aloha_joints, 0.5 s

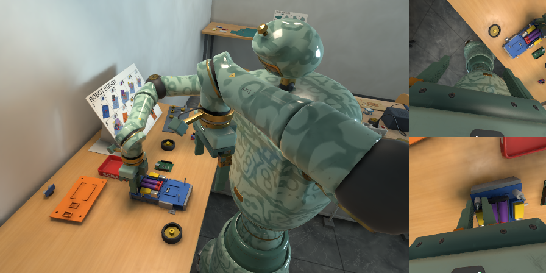R joints 86 38 -92 104 -134 100 -110, 471 -161 62, 0 0 -100, -56 -83 0, 18. L joints 142 33 -98 121 162 -104 117, 333 103 350, 0 0 -100, 0 -100 0, 110. Torso joints 294. Base. Camera 530 480 728, -35 -74 -57, -92 37 9
[2.482, 0.576, -1.709, 2.116, 2.824, -1.816, 2.042, 1.00, 1.497, 0.667, -1.599, 1.819, -2.332, 1.746, -1.918, 0.16, 0.294, 0.000, 0.000, 0.000]

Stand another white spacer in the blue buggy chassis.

[2.482, 0.575, -1.708, 2.117, 2.824, -1.816, 2.043, 1.00, 1.527, 0.692, -1.583, 1.857, -2.320, 1.787, -1.870, 0.16, 0.294, 0.000, 0.000, 0.000]
